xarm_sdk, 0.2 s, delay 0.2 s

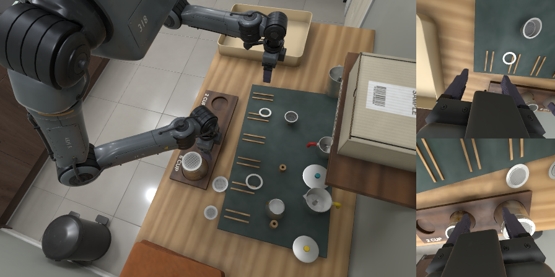R 185 -95 101, 0 1 -100, 2 -100 -1, 74. L 313 250 168, 0 0 -100, 0 -100 0, 76. Base. Camera 412 -432 970, -26 38 -89, 93 34 -13
right.set_servo_cartesian([184.5, -94.7, 100.7, -179.4, 0.1, 0.9])
right.set_gripper_position(669)
left.set_servo_cartesian([312.5, 250.2, 168.2, 179.8, 0.1, -0.3])
left.set_gripper_position(686)
base.move(0.0, 0.0, 0.0)

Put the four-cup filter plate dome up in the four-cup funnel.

right.set_servo_cartesian([238.1, -185.8, 64.8, -179.1, 0.0, 0.3])
left.set_servo_cartesian([312.9, 250.3, 168.3, 179.9, 0.1, -0.3])
base.move(0.0, 0.1, 0.0)
